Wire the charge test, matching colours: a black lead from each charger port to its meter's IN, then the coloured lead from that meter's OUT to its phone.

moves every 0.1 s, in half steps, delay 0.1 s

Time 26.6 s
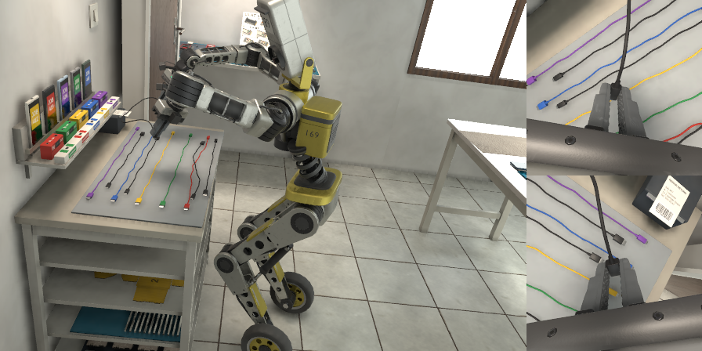C527 R415655696448585495440468574015e504606737 L426659622448585505559532574011e462594550

R453460472479520520500 L463462508522480521500
R453460472479522522500 L463462508522480521500
R451458472479522522500 L463462506520480521500
R451458472479520522500 L463464506520480521500e499492508
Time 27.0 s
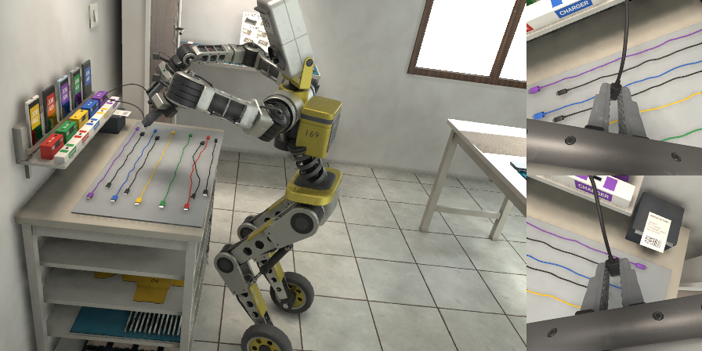C527 R406647691436577492456472585015e502606734 L418651624436576508544528586011e462594549

R451460474481520521500 L465462506520478523500
R451464474481520521500 L465462508520480523500
R449470474479520522500 L465462506520480521500
R444480479479520522500 L465462506522480521500
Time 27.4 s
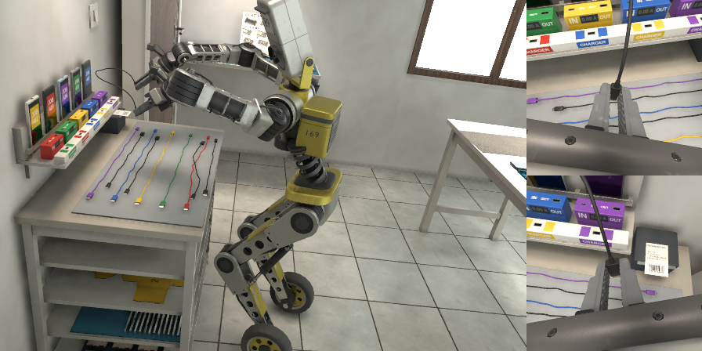C527 R394638684422562493476482595015e496606726 L409642625421561507523518596011e461593552

R442490481479520522500 L465462506522480521500
R442496481479520522500 L466464506520480521500
R445498485481520519500e476518453 L470466505518482519500
R458500489486514515500 L478474504513486514500
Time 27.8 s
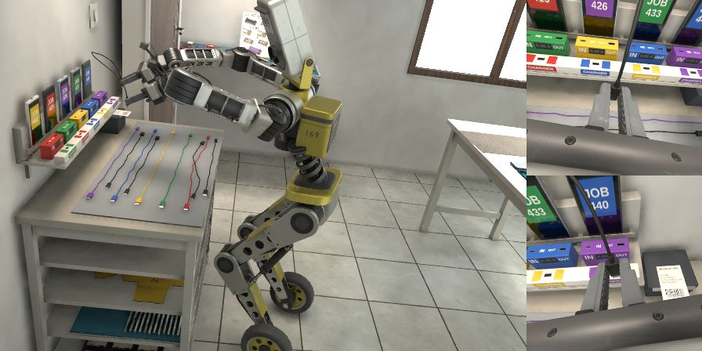C527 R382635680413550496491493599015e492610719 L402634626413549503507506600011e460594554

R474500492491508510500 L486484500508492509500
R489502498497504505500 L492492501505496505500
hold
R500500500
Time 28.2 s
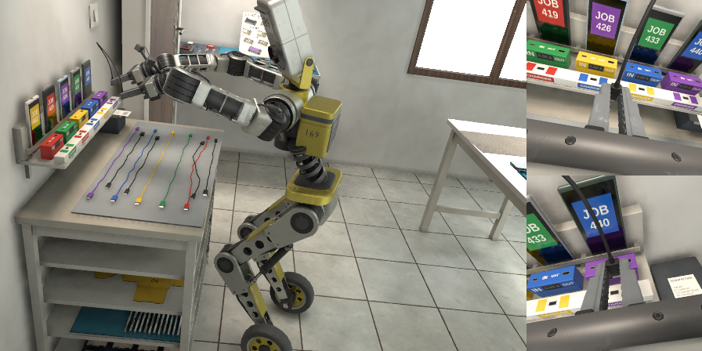C527 R376636678410543499499500600015e489612713 L399630627409541500500499600011e459594557

hold
hold
R499512494
R500526488500502502500
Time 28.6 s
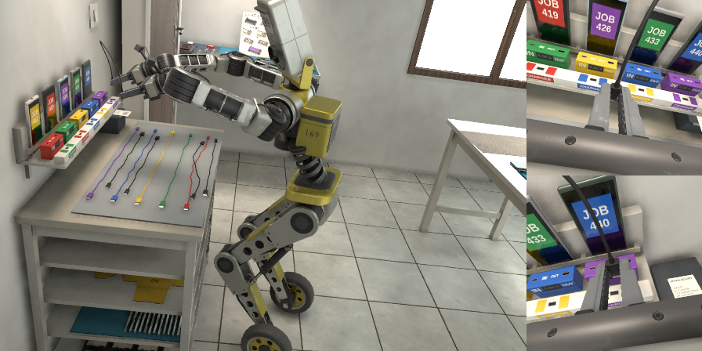C527 R376636678410543499499500600015e489612713 L399630627409541500500499600011e459594557

R499538484
R499544482
R500538488
R501528496
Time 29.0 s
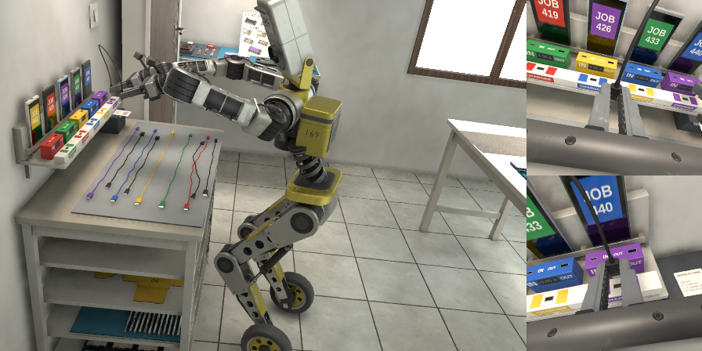C527 R375644675409542500500500600015e488617711 L399630627409542500500499600011e459594557

R500518500
R500518500
R502518500
R502520500
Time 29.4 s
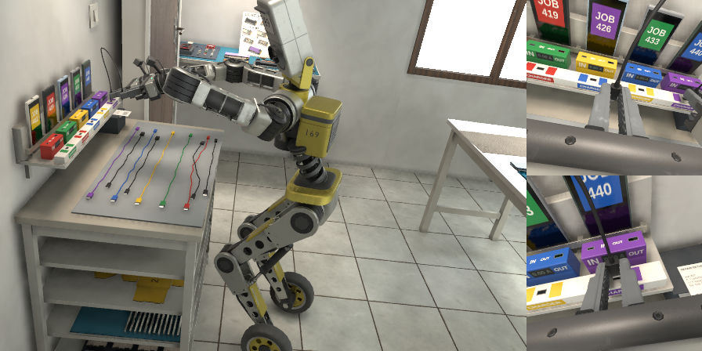C527 R375649675409542500500500600015e488620711 L399630627409542500500499600011e459594557

R504526501499500496500
R504534499
R506542499501502492500
R506548499500502488500
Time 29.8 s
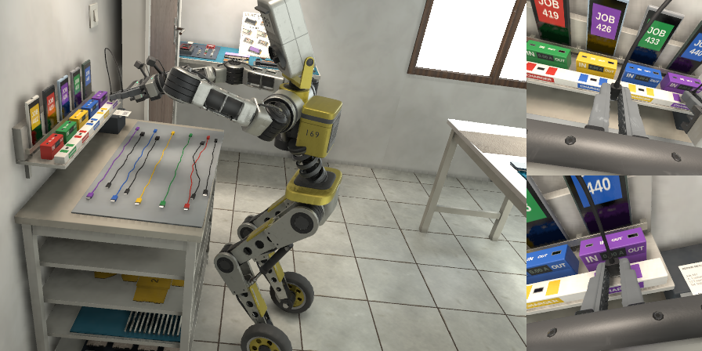C527 R376650675408540500500500600015e488622711 L399630627409541500500499600011e459594557

hold
R506538499500500490500
R504528499
R502516500501500492500
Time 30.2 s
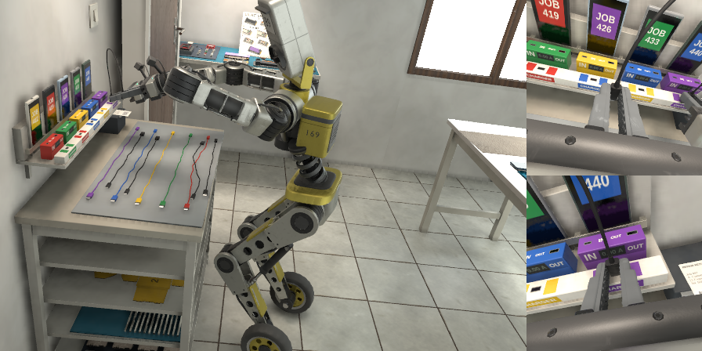C527 R376651675408540500500500600015e488622711 L399630627409541500500499600011e459594557

R502506500499500496500e500490500
R502500500
R502498500
hold
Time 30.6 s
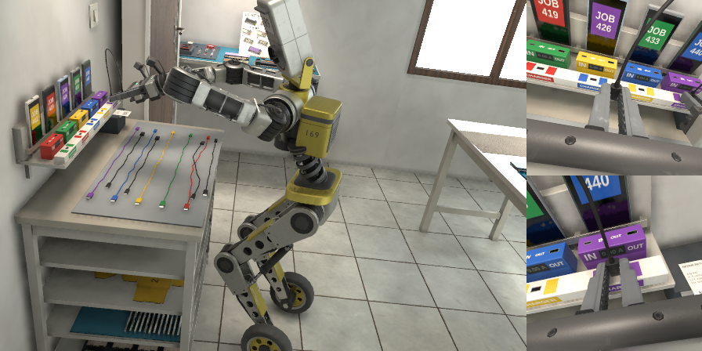C527 R375651675409541500500500600015e488620711 L399631627409542500500499600011e459594557

hold
R502498500500500500511
hold
hold
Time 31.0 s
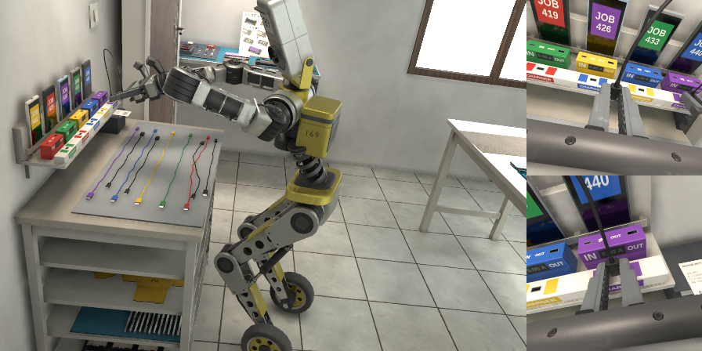C527 R375651675409541500500500600020e488620711 L399630627409542500500499600011e459594557

hold
R502498500
R510494500
R523490502 L498500502
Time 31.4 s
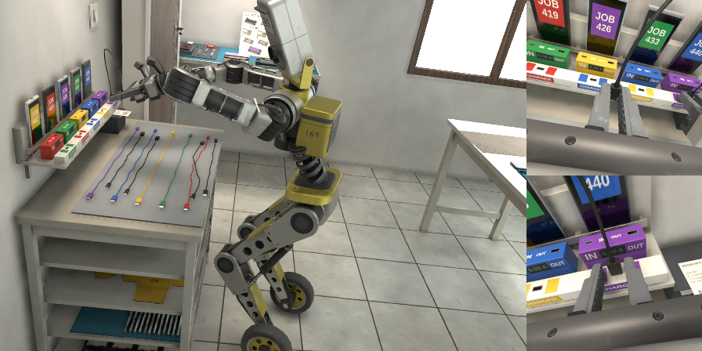C527 R377650675409542500500500600026e488620712 L399630627409542500500499600011e459594557

R539482503 L493500515e497492517
R550480510500502500500 L483498533
R556484529500504500500 L471496558
R555490551500504500500 L463498577
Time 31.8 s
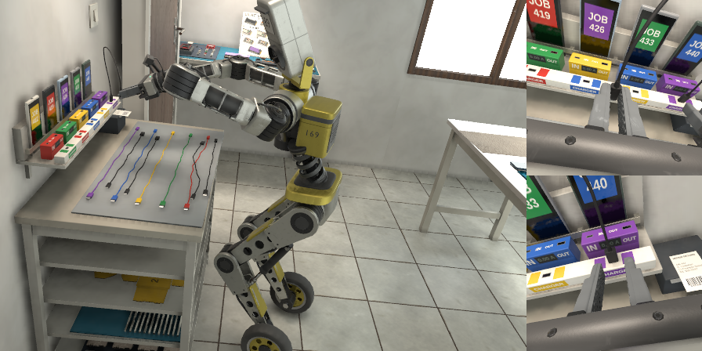C527 R387646678409541502502500600026e493617722 L395630634409542500500499600011e457592565

R553498574500506498500e542490570 L456498589
R555502584500506498500e551492572 L452496589
R563502585500506500500e559494573 L445496582500502500500
R568500580500508500500 L437500572
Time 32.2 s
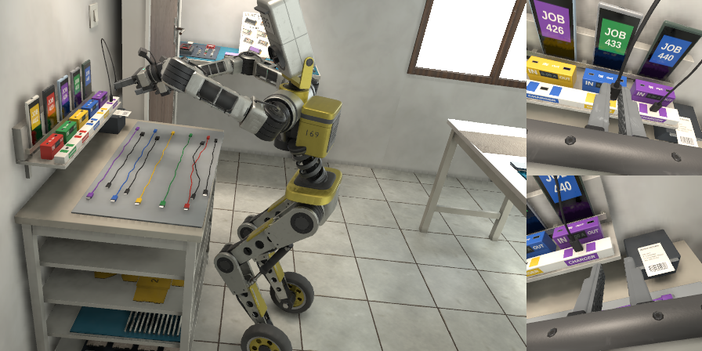C527 R398646692409542505506500600026e500615735 L386629651409542500499500600011e453593580

R572500577500508498500 L424504556
R572498577500506498500 L419504538500500500500
R574498577500506500500e580498555 L433504522
R574498575502508500500e583494549 L453504510
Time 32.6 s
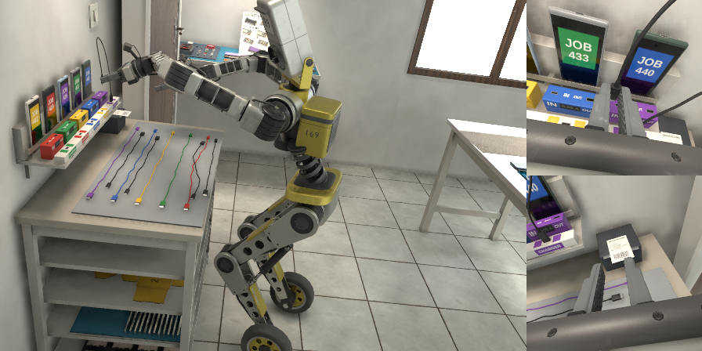C527 R416645712410542510511501599026e521615752 L368630662410543500499500600011e452601599

R574498575502508500500e586500542 L474502504e503506518
R574500575500506498500e594504539
R576498574500506498500e597508532
R573498573500508500500e600510526
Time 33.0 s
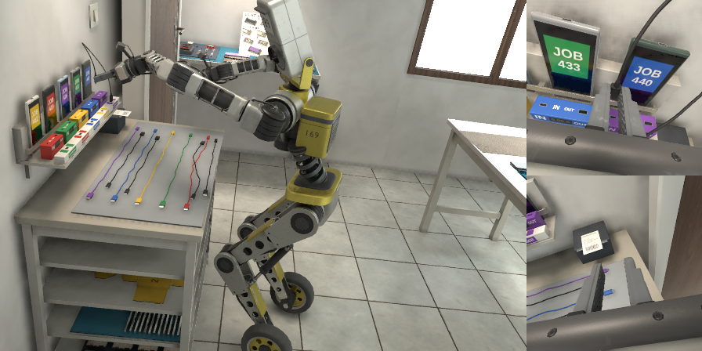C527 R433645728411542515517500599026e541616761 L365630663409542500500500600011e453602602

R569498571500508500500e594510516
R562498565500506498500
R546498545
R527500528500502500500
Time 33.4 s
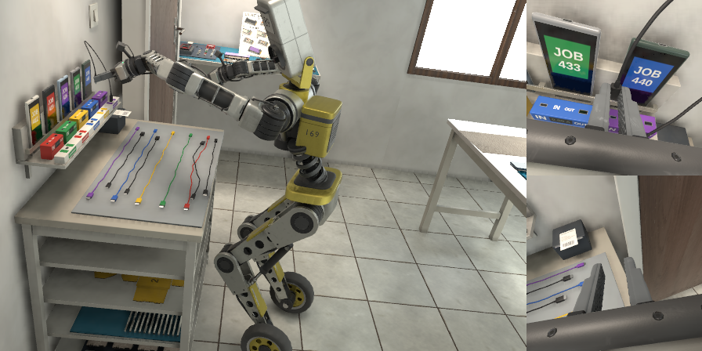C527 R447644741411543519521500598026e560618763 L365631663409542500500500600011e452602601

R510500512
hold
R500500500
hold
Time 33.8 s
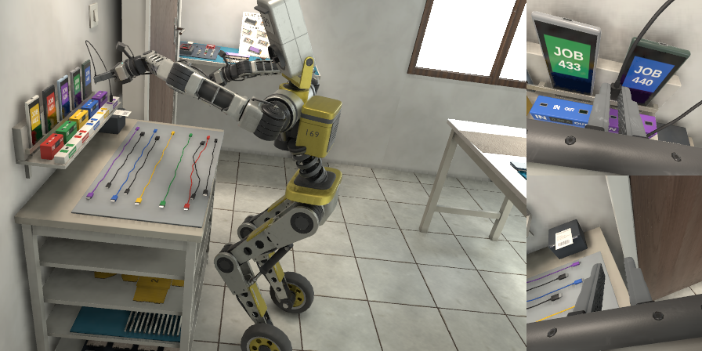C527 R448644743411542519521500598026e562619763 L365631663409542500500500600011e452602601

hold
hold
hold
L499512504
L498526511498500502500
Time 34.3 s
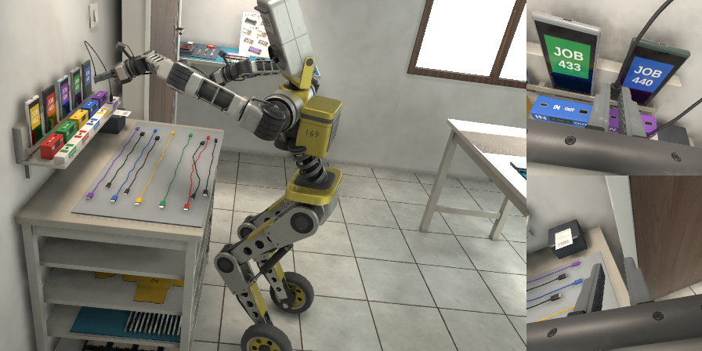C527 R448644743411542519521500598026e562619763 L365631663409542500500500600011e452602602

L499540516
L499546516
L498540511500502502500
L499530504
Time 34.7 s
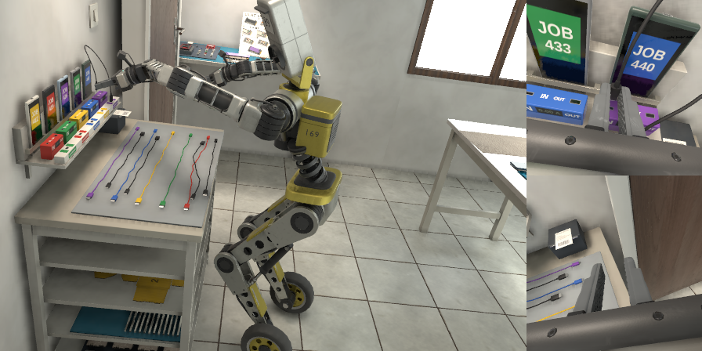C527 R448644743412542519521500598026e562619763 L365640666409541500500500600011e452606605

L500520502500500500500
L500518502
L502518500500500498500
L502520498
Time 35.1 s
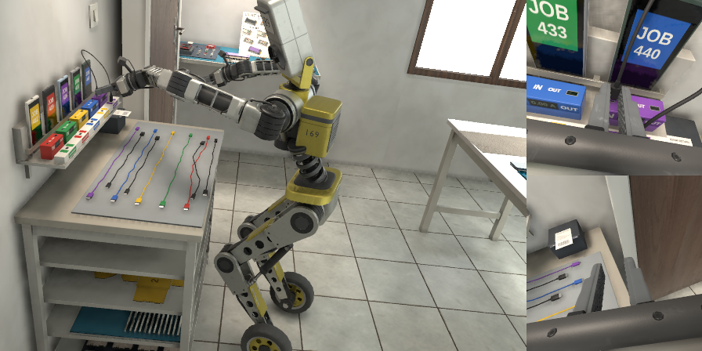C527 R448644743411542519521500598026e562619763 L365644667409541500500500600011e452609606

L502526498
L502532500499500494500
L504538499
L504542499498500490500
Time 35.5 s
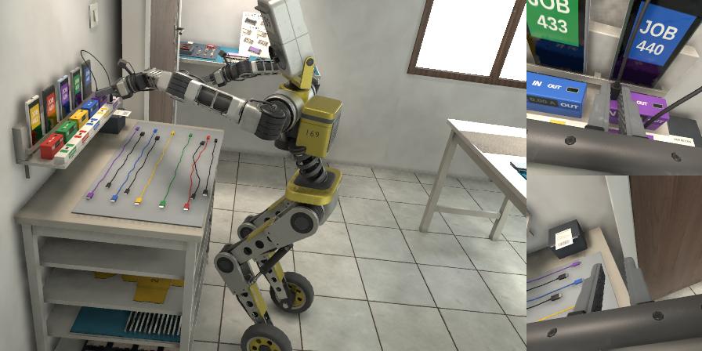C527 R448644743411542519521500598026e562619763 L365645666408539500500500600011e451610606

L504544499
L504542499
L502530500498500490500
L502518500499500492500
L500510500499500494500
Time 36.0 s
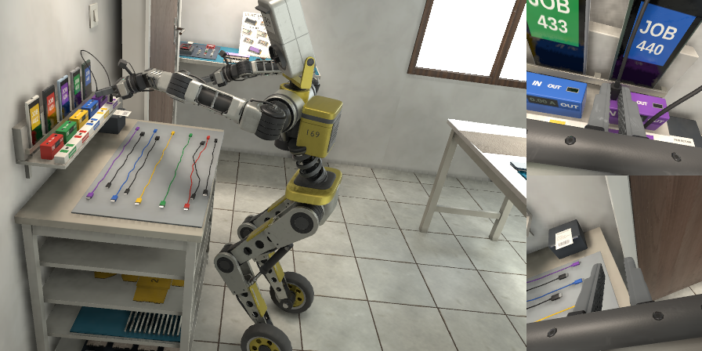C527 R448644743411542519521500598026e562619763 L365645666408539500500500600011e452610606

L500502500499500496500
L500502500500500498500
hold
hold
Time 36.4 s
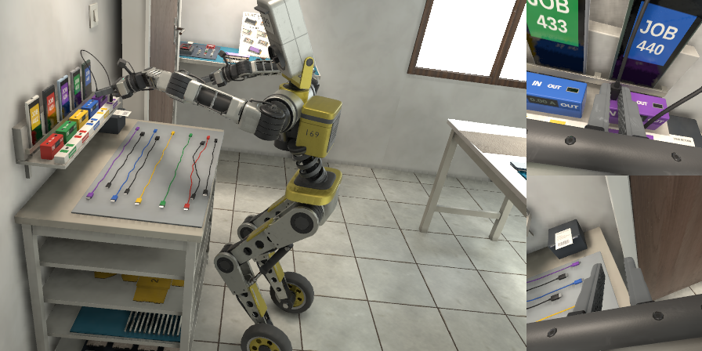C527 R448644743411542519521500598026e562619763 L365645666409541500501500600011e452610605

L500502500500500500511
hold
hold
hold
R498502500502500498500 L504496499
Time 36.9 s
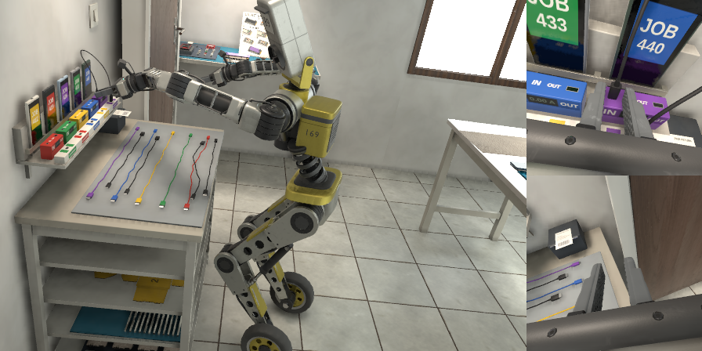C527 R448644743411542519521500598026e562619763 L365646666409541500501500600022e452610605

R496506499503496495500 L514492500
R493510497507492491500 L528486499498500498500
R489516498509488484500 L542482499495504497500
R485522496511484480500 L551482501491510493500
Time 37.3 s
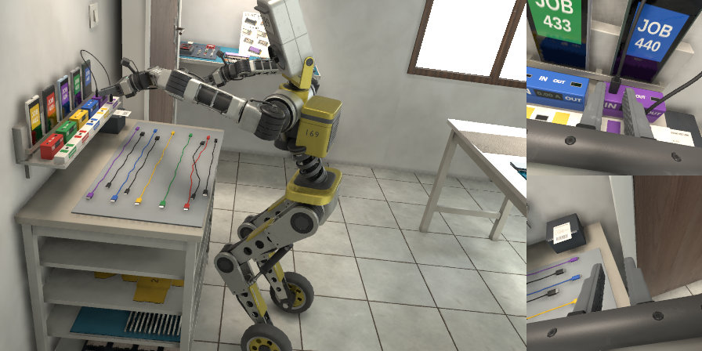C527 R447646743413547517517495598026e561618763 L369644666409541500501501600022e451608604

R483524495512484478500 L551488501484514489500
R485524494514482477500 L549494504479520485500
R485524496514482477500 L549502502475522484500e506470479
R486524498514484477500e467482496 L549504502475522484500e507472483
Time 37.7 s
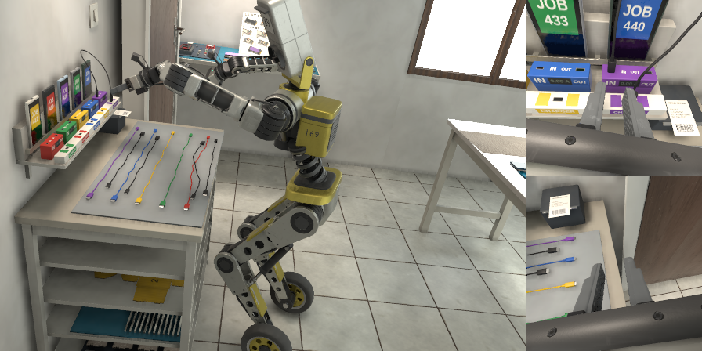C527 R443652742421561511500483598026e553615763 L382642667414551506517516597022e452600596

R485524496514484477500e464480494 L549506502475522482500e505478483
R485524496515482479500e464482492 L549508502475524482500e504482485
R486526498514482477500 L549508500475524482500e506482485
R486522498514482477500 L544512495477522482500
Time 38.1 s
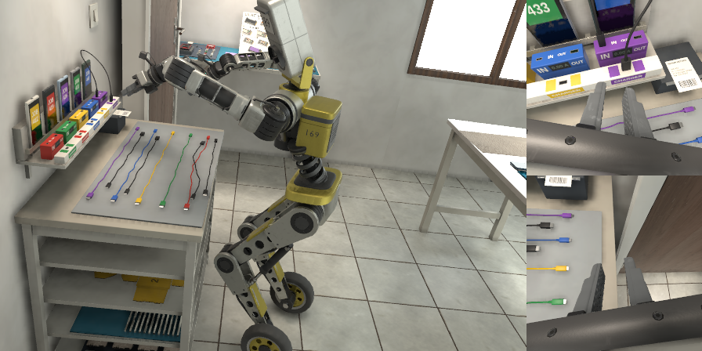C527 R440657741430571509486474596026e547612762 L392643667422562510534529589022e453596594

R485522496514482477500 L534518488477522484500
R486524498514484477500 L523526478475524484500
R486524498514484477500 L513532471475524482500
R487522498512482478500 L511536468475522482500
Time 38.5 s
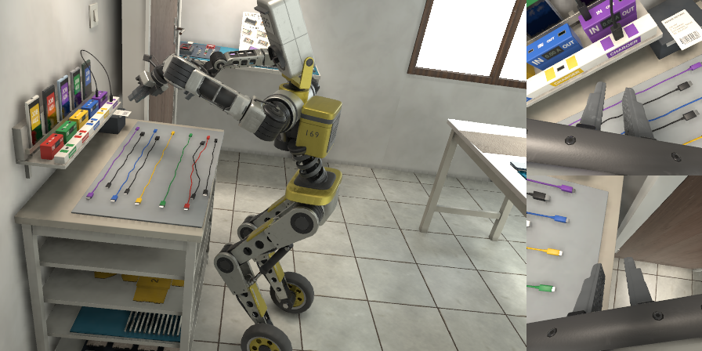C527 R437662741443581509468468589026e537609759 L398647663433573510554539575022e453594590

R487522498512482478500 L508538466475522484500
R486522498515484479500 L508538464475524484500
R486522498515484479500 L508538464475524482500
R488522500514482477500 L510538464475522482500
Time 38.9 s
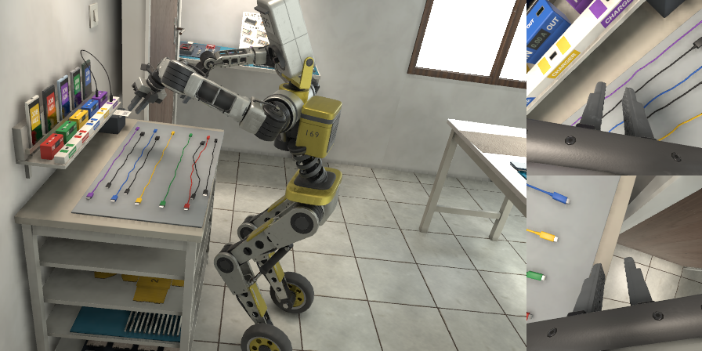C527 R433667740458590511449466579026e525608754 L401657655446584505573543553022e452597584

R488522500514482477500 L510536464475522484500
R486522498514484477500 L508536464475524484500
R486520500514484477500 L508536464475524482500
R486520500515482479500 L508534464475522482500
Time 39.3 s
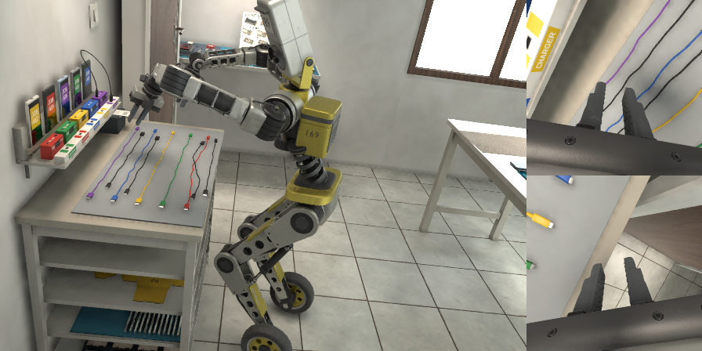C527 R430672740472595517433469568026e515608747 L403665647458591497586541531022e451600582

R488522500513482480500 L510534464477522484500
R490522502514484477500 L508536462477524484500
R492522501514484477500 L506534462475524484500
R496526501514482477500 L502534467475522484500
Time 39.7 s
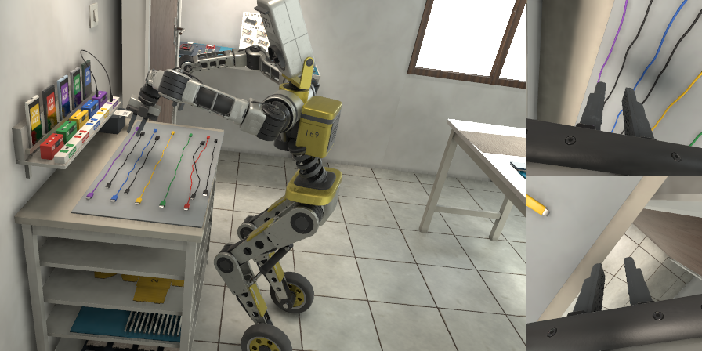C527 R428676740484596523422474556026e508610742 L404671640467594488593534510022e450602582

R498526502515482479500 L496536474475522482500
R496524503515484479500 L486536478475524482500
R496524503514484477500 L481536481475524484500
R496524503514484477500 L477536484475522484500
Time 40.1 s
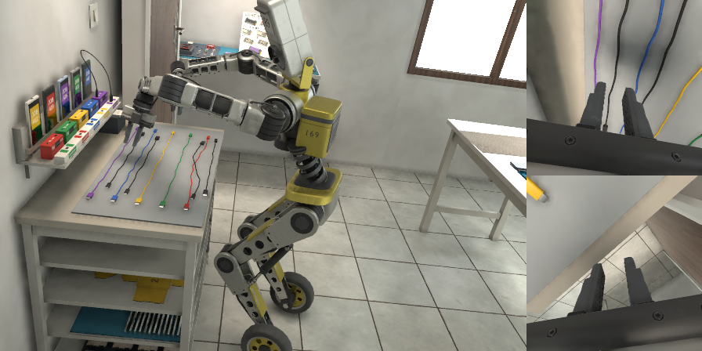C527 R427682741499594533410484541026e498615731 L402680633477594473597519485022e449608588

R496524503513484480500 L477534484477522486500
R498520502511486484500 L482528487482518487500
R498512502508490488500 L486520492486512492500
R498506502505494493500 L493510495491508495500
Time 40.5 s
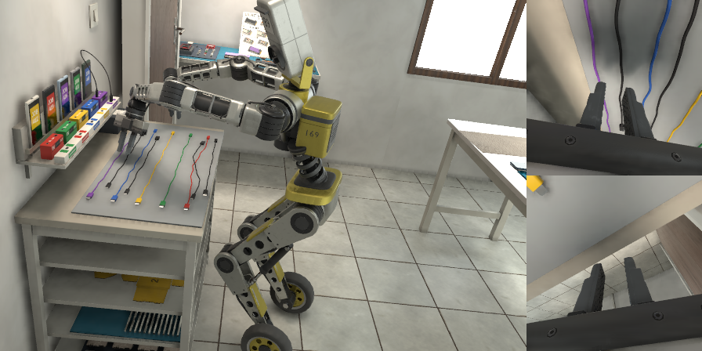C527 R427687741507591541405493531026e493619724 L398687631482591462595506471022e449615596

R498502500502498498500
hold
hold
hold
B500500504
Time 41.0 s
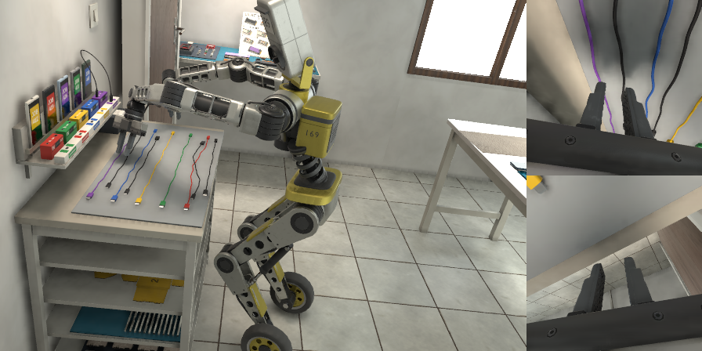C527 R427687741508590542405494530026e492620723 L398687630483590461595505469022e449615597

B500500517
B500500535
R499500496 L499502496 B500500550
R499500496 B500500559
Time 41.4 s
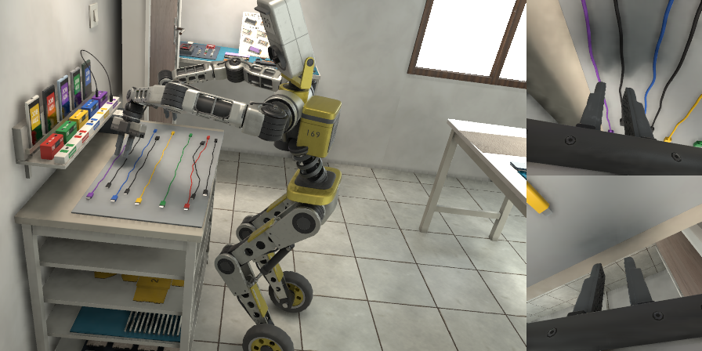C527 R419687732504590542403494523026e484620716 L398687619485590460597505476022e453615587

B500500561
B500500557
R500500500 B500500547
B500500532
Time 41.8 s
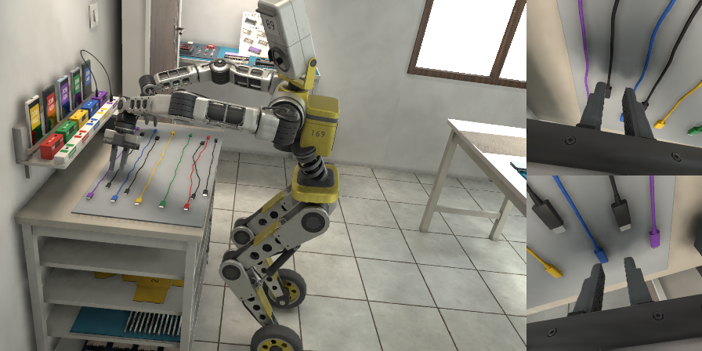C527 R403687706497590543400494505026e470620703 L403687591493591458600505494022e462615570

R500500502 B500500514
R501500504 L499500504
hold
hold
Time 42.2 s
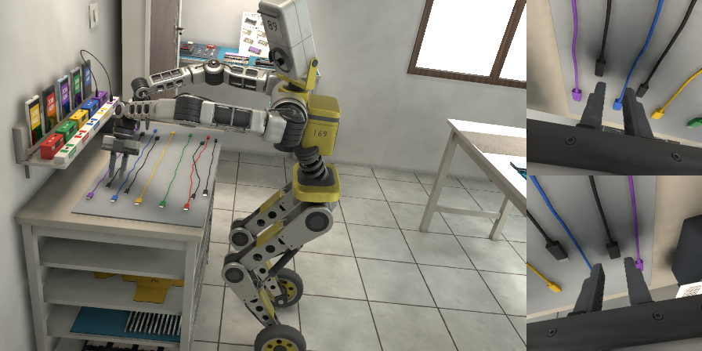C527 R400687700495590543400494501026e469620701 L405687585494591458600505498022e464615568

R500500500
hold
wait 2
L490500502
R500500502 L480500501
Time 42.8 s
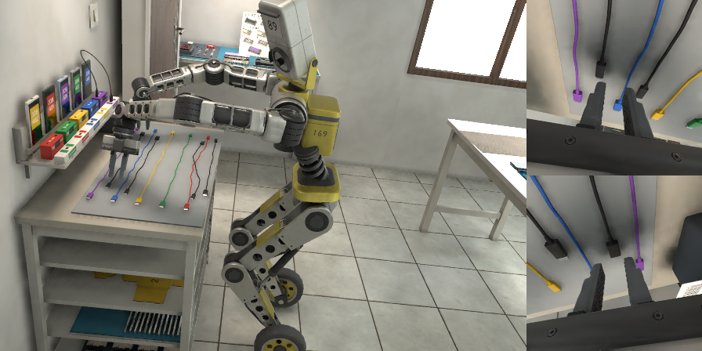C527 R401687700495590543400494501026e469620702 L404687586494590458600505498022e463616569

R501500504 L476500502
R501500504 L478500502
L486500502
hold
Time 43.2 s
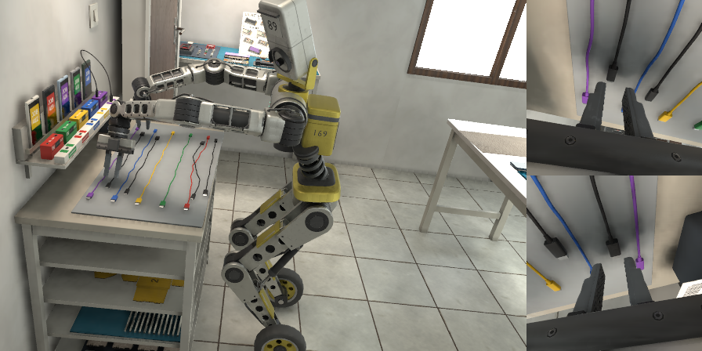C527 R401687701495590542400494501026e469620702 L400687586495590458600505498022e463619574

L500498500500500502500
hold
hold
R498508500 L498508498
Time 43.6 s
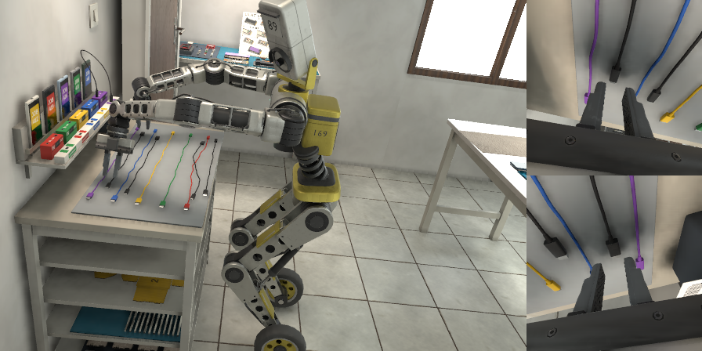C527 R401687701495590543400494501026e469620702 L400687586494591458600506498022e463618574

R496518499 L497518496
R495526497500500498500 L497526496500498500500
R495528497 L498528498
R498524498 L500526498
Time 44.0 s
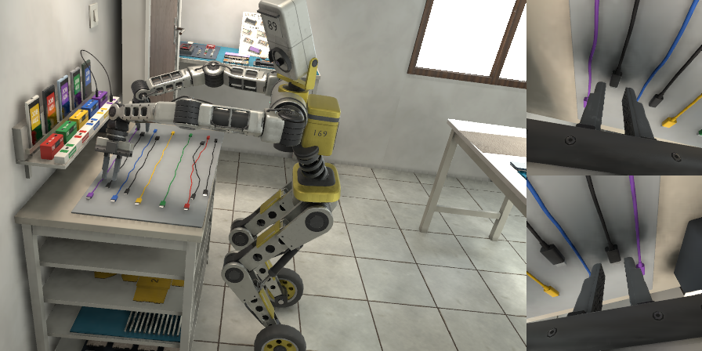C527 R400691701496591542400495501026e468624699 L399691586494591458600506499022e463622575

R500516500 L500518500
R500510500 L500510500
R500506500 L500506500
hold
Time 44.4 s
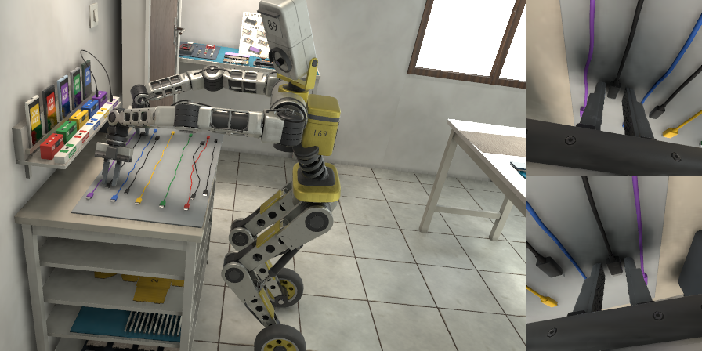C527 R400694701496591542400495501026e468626698 L399695585494591458600506499022e463623575

R500504500500500500474 L500502500500500500478
hold
hold
hold
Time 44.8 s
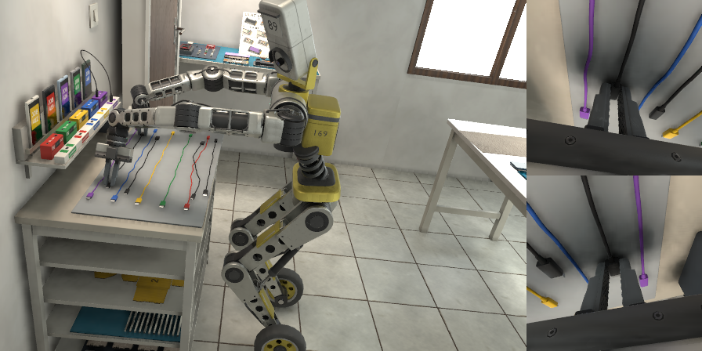C527 R400694701496590542400495501015e468626698 L399695586494591458600506499011e463623575

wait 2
R502494498498500502500 L502494502500498500500
R505484493497502505500 L505484505502496502500
R510468488491508508500 L510472510507492507500
R513458484486514513500 L512466512515488514500
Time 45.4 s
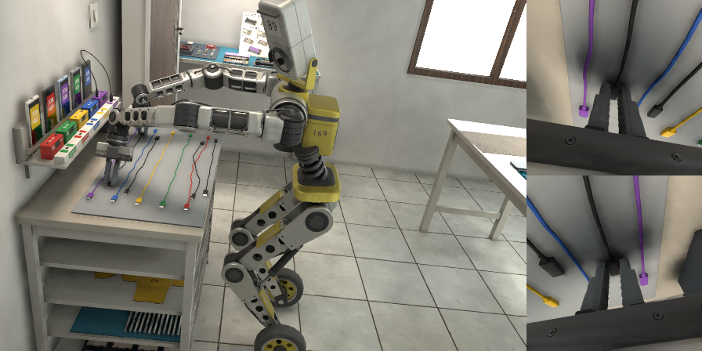C527 R401692699494591541400493502015e469621703 L400692586494591459600507501011e463620572

R510454476481518518500 L511464514519482517500
R505456469479520520500 L508466513523478518500
R498458464477520520500 L504466511524478520500
R492460463477522520500 L500464512524478522500
